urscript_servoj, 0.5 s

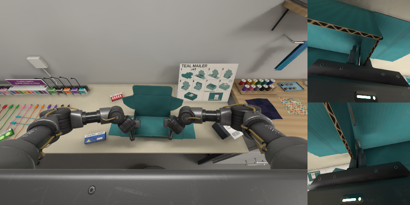R joints 51 22 -96 97 -45 -66 139, 480 -116 45, 53 0 -85, 1 100 0, 2. L joints 48 26 -91 97 -49 -60 134, 467 137 30, 43 -2 -90, 4 100 0, 14. Torso joints 941. Base. Head 0 55. Camera 120 -1 786, 57 0 -82, 0 -100 0
servoj([0.8863, 0.3906, -1.6839, 1.6927, -0.7916, -1.1575, 2.4323]) # right
rq_move(250) # right
servoj([0.8349, 0.4515, -1.5932, 1.6857, -0.8483, -1.0454, 2.3370]) # left
rq_move(221) # left
set_torso([0.941])
set_base([0.000, 0.000, 0.0000])
set_head([0.0006, 0.9607])

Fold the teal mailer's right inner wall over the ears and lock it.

servoj([0.8838, 0.3838, -1.6784, 1.6613, -0.8046, -1.1129, 2.4227]) # right
rq_move(255) # right
servoj([0.8418, 0.4413, -1.6045, 1.6355, -0.7958, -1.0114, 2.2870]) # left
set_base([0.000, 0.000, 0.0002])
